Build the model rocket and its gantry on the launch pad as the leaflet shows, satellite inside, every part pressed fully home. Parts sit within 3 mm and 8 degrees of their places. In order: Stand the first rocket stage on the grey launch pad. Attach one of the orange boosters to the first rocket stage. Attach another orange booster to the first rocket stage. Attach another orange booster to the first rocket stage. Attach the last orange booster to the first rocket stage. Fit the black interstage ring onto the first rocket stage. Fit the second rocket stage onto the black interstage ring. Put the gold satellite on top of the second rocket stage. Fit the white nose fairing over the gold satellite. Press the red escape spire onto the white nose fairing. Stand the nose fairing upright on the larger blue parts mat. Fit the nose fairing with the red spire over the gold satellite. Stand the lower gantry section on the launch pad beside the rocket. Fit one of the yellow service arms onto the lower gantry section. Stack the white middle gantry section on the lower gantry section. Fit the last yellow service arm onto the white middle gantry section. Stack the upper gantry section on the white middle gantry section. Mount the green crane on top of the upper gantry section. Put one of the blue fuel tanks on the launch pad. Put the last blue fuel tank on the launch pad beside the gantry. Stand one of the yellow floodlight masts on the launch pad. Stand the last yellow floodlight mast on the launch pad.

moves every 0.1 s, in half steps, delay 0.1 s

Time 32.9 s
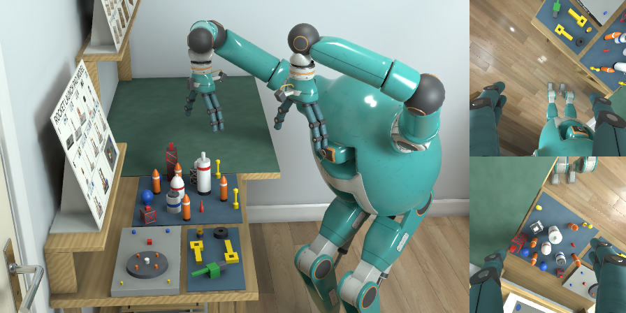C527 R478684669500600501561501421126t500425646i512574647m488574647e484641742 L540663594501600500438500579126t500575645i512426647m488426647e607631579

hold
R500494500e495506498 L500494500
R500482500e487510495 L501482502e490504491
R501468502e484506494 L502468504e484502487
R501456502499500503500e488496492 L503458501498500501500e484490489
R503446501e491486489 L503446501e487476499
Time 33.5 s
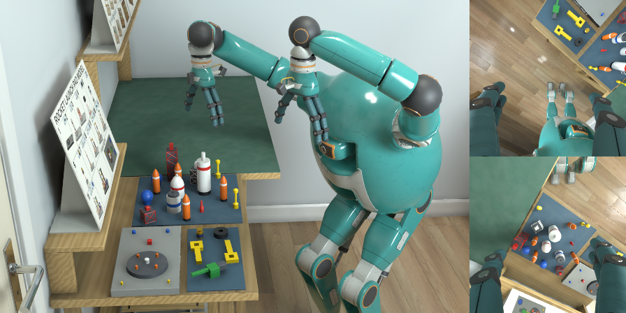C527 R478678669500600500562500421126t500425646i512574647m488574647e482642741 L540657594500600500438500579126t500575645i512426647m488426647e605631577

R503446501e495480489 L503444501e493466503
R501450502e499474492 L501450502500500500500e499458507
R500450500e501470493 L500450500e504452509
R500454500e505466496 L501454502e506454508
R502454499498500501500e506464498 L503454501e507454510
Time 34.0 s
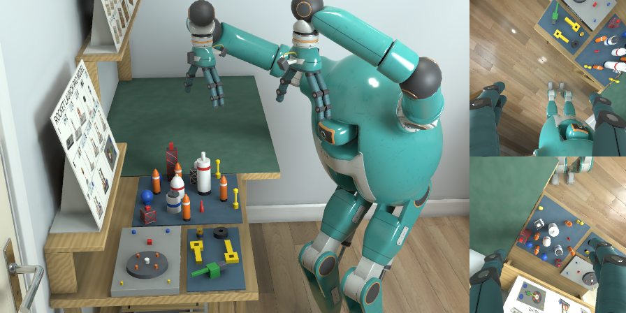C527 R479664669499600500562501421126t500425646i512574647m488574647e481636738 L540642594500600499438500579126t500575645i512426647m488426647e604622579

R501456502e507466497 L500456500498500501500e507456510
R501458502e508468494 L500456500e506458513
R500460500e510470493 L500460500e504460514
R499470498502500499500e510478489 L499470498502500499500e504466514
R497480497e514482492 L497480497e505468515
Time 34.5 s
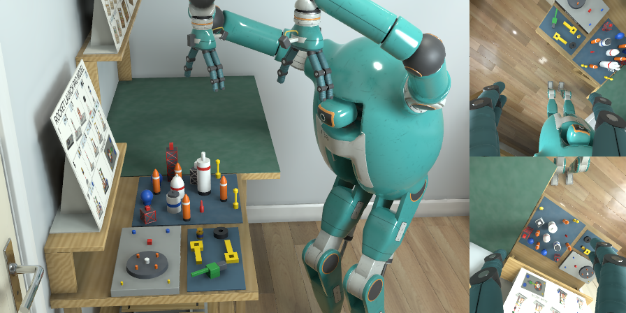C527 R479652670499600499561500421126t500425646i512574647m488574647e483627737 L541631594499600498438501579126t500575645i512426647m488426647e605609582

R495498498504500498500 L493496494501500497500e503480512
R495510498 L493510494501500497500
R497512497501500497500
hold
hold
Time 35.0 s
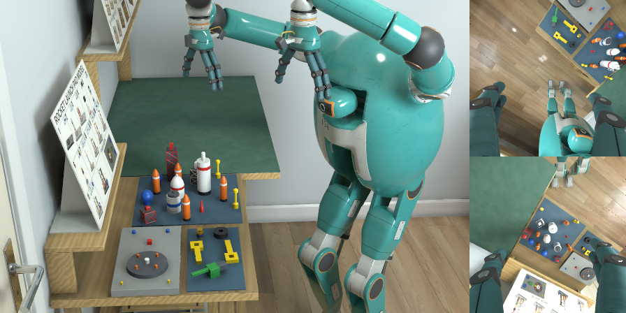C527 R478652669501600501562500421126t500425646i512574647m488574647e484626736 L539631593501600500438501579126t500575645i512426647m488426647e605606584

R503496503
hold
B502503498
B503506495
B505509493
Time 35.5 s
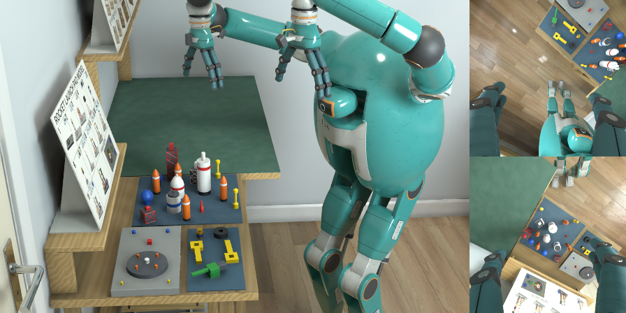C527 R478652669500600500561500421126t500425646i512574647m488574647e484625736 L539630593501600500439501579126t500575645i512426647m488426647e605605584

B507511491
B509514489
B510517486
B512519484
B513521482
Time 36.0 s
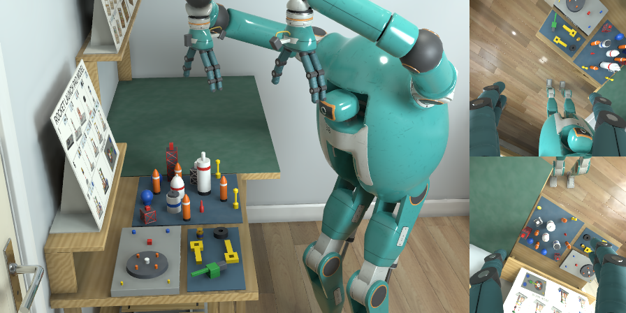C527 R478652666500600500558500419126t500425646i512574647m488574647e487625733 L536630588501600500442501581126t500575645i512426647m488426647e601605576

B515524481
B516527479
L499500498 B518528477
B519530475
B520532474
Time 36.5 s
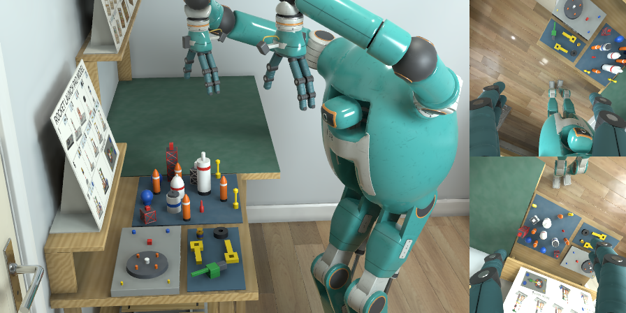C527 R477652660500600500551500414126t500425646i512574647m488574647e491625726 L529630577501600500449501586126t500575645i512426647m488426647e593605562

B521534472
B522535471
B523536470
B524537469
B524538469
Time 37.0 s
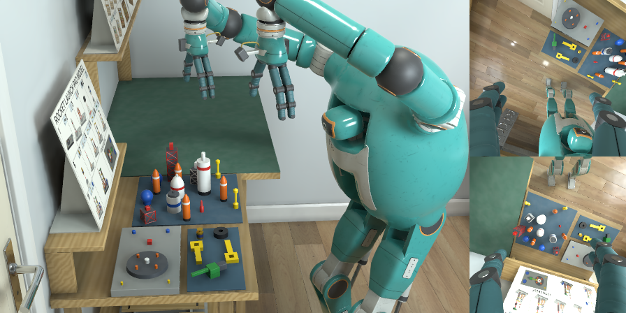C527 R475652652500600500542500409126t500425646i512574647m488574647e496625717 L518630564501600499458501591126t500575645i512426647m488426647e580605542

B524538469
B525539468
B525540467
B525540467
B525539468
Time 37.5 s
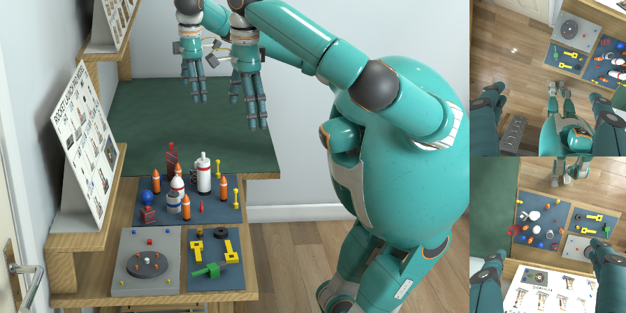C527 R472652643500600500531500405126t500425646i512574647m488574647e501625705 L503630551500600499469501595126t500575645i512426647m488426647e563605522

B525538468
B524538469
B523537469
B523537470
B523535471
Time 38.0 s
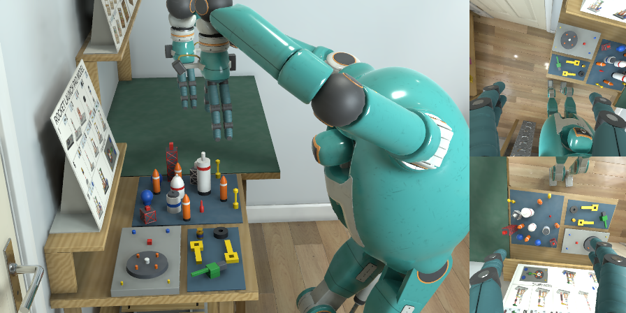C527 R468652635500600500519500402126t500425646i512574647m488574647e504625694 L488630541500600499481501598126t500575645i512426647m488426647e544605504

B522534472
B520532474
B519531475
B517528477
B516526479
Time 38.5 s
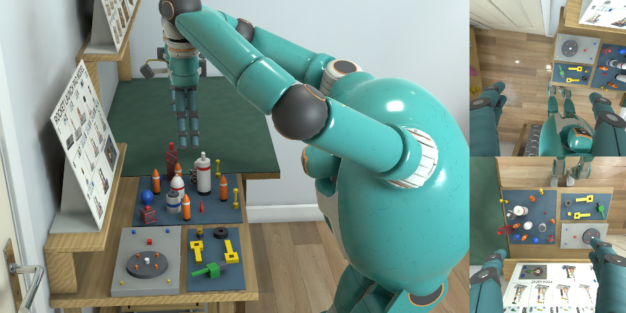C527 R464651629501600500509500400126t500425646i512574647m488574647e505625683 L474630532500600499491501600126t500575645i512426647m488426647e526605490

B515524480
B514522482
B512520484
B510517486
B508514488
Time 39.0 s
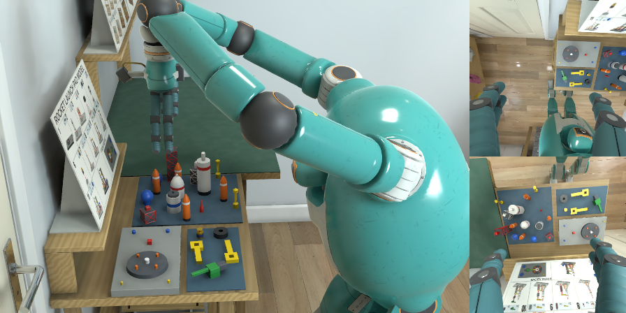C527 R460652625501600500502500400126t500425646i512574647m488574647e505625676 L464630528500600499498501600126t500575645i512426647m488426647e512605482

B507511491
B505509493
B504506495
hold
hold
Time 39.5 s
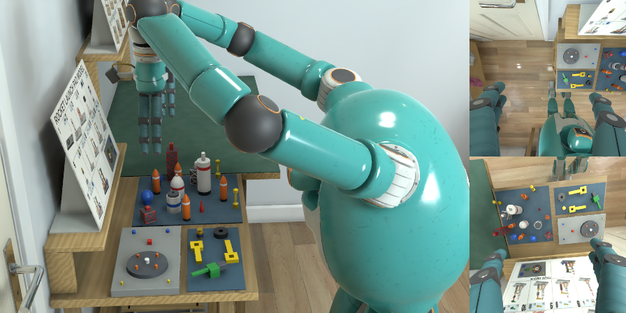C527 R459652623501600500499500400126t500425646i512574647m488574647e506625672 L460630526500600499501501600126t500575645i512426647m488426647e506605478

hold
hold
hold
hold
R501502502500502500500
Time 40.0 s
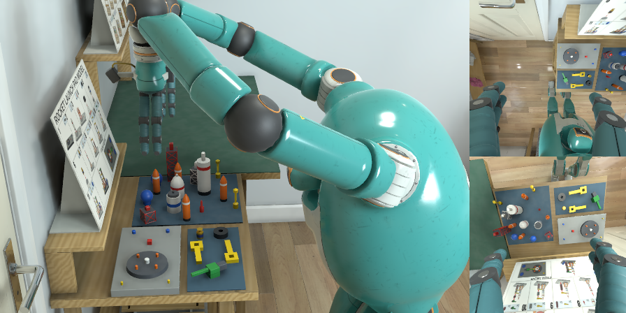C527 R459651623501600500499500400126t500425646i512574647m488574647e506625672 L460630526500600499501501600126t500575645i512426647m488426647e506605479

R501506508501506502500e508494509
R505516515502514504500e522484521
R509526525502522504500e532480530
R514534533501526502500e542478536
R519544538499528498500e545480537
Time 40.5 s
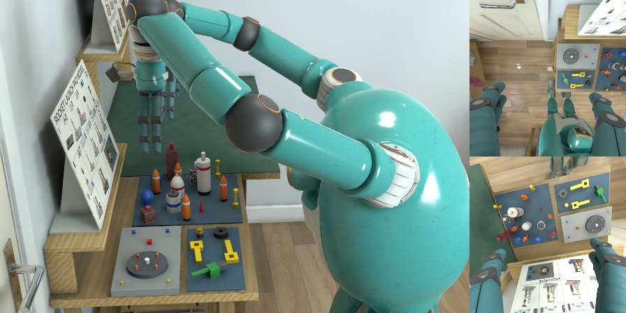C527 R460656628499600502487501401126t500425646i512574647m488574647e510622676 L460630526500600499501501600126t500575645i512426647m488426647e506605478

R520542537497528499500e544484536
R517534530497524499500e535486526
R512520519497514499500
R505508507
R500502500500502500500
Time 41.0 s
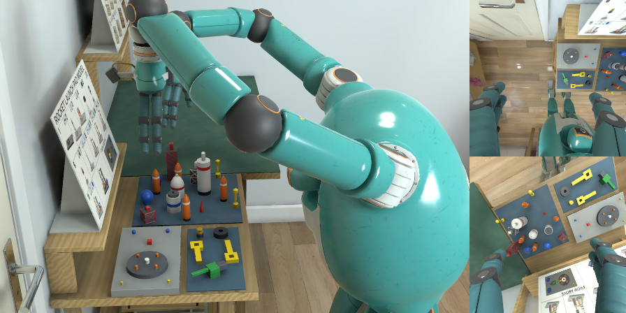C527 R465664635500600500468500405126t500425646i512574647m488574647e519619684 L460630527500600499501501600126t500575645i512426647m488426647e506605478

hold
R500500500
R502500504t500504500i500496500m500496500 L503502497
R508508514t500512500i500488500m500488500 L518506481e519494472
R514518527500502500500 L538512462e542482445
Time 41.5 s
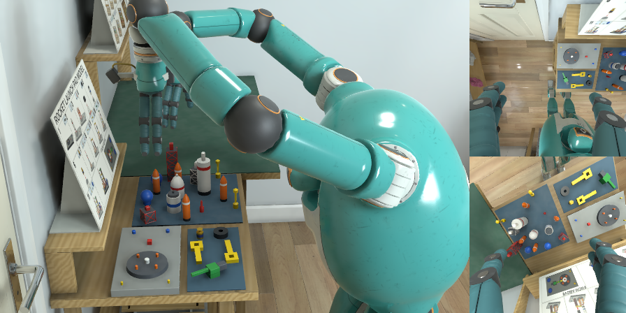C527 R465665636500600500468500405126t500427646i512571647m488571647e520619685 L461631526500600499501501600126t500575645i512426647m488426647e506605478

R519522533500504500500t500510499i500489499m500489499e514504513 L556518443e564478426
R520524535500504500500t500507499i500490499m500490499 L566524432e570488420
R518526536498504501500t500506500i500489500m500489500 L569526427e568510416
R516524537498506501500t500506500i500488500m500488500 L569524427e569516422
R518528536499506498500t500506500i500488500m500488500 L567528428
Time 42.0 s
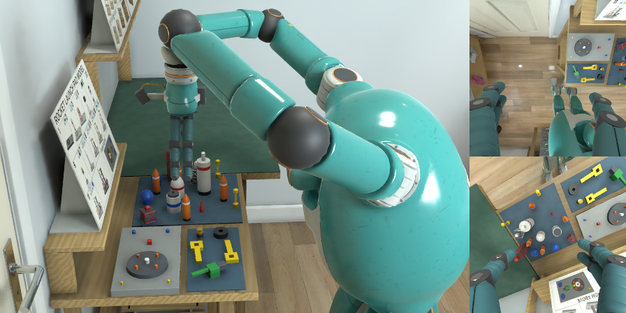C527 R469671645500600500464500407094t500442645i512553646m488553646e527620691 L477636509500600499501501600126t500575645i512426647m488426647e522603459

R517522534500506500500t500508500i500495500m500495500 L569522429
R517526534502506499500t500508500i500495500m500495500 L571526428
R517528534502506499500t500509500 L569526427
R516530532500506500500t500501500i500496500m500496500 L569526427
R515532530t500512500i500486499m500486499 L569524427
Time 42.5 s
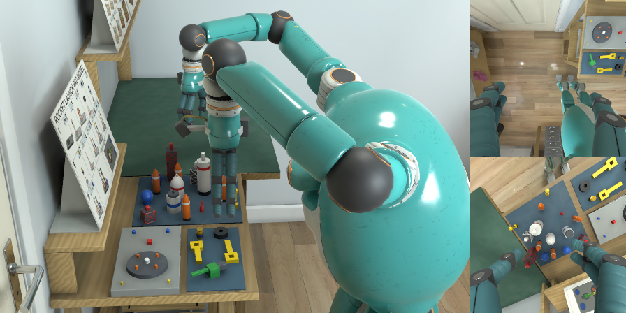C527 R474678654500600500459500409073t500453645i512543646m488543646e535623696 L496643490500600499500501600126t500575645i512426647m488426647e542611442

R514534527500504500500t500502500i500499500m500499500 L569524429
R513538525500506500500t500509500i500495500m500495500 L569524429
R511540519t500498500i500507501m500507501 L557522440
R506542515500502500500i500505500m500505500 L543516453
R503544512 L524510474
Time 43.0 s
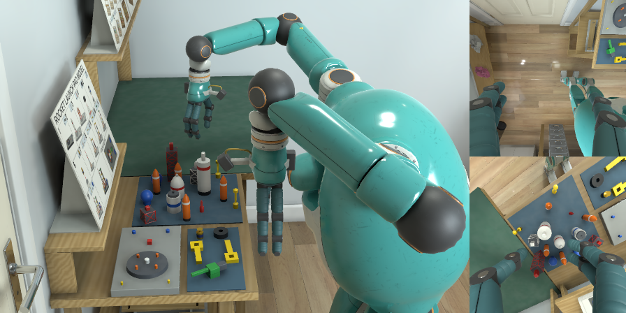C527 R477688660500600500455500410063t500459646i512539647m488539647e541625699 L514650472500600499500501600126t500575645i512426647m488426647e565622432

R501540506
R501524502
hold
hold
hold
R504516500500502500500t500508500i500491500m500491500
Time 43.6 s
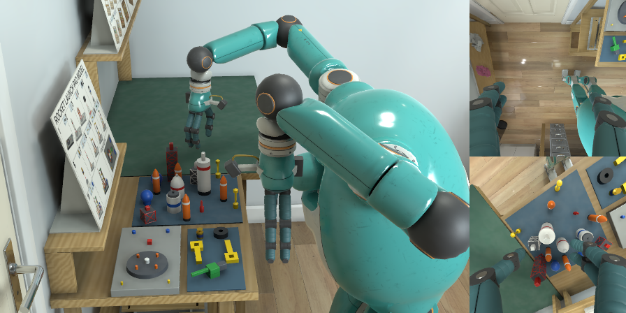C527 R478695661500600500455500411069t500457646i512543646m488543646e541627700 L515650470500600499500501600126t500575645i512426647m488426647e570624432

R508532503502504499500t500512500i500488500m500488500
R508546503t500512500i500488500m500488500 L500500500
R503552501t500512500i500488500m500488500
R500560500t500502500i500499500m500499500
R500564500t500510497i500492498m500492498
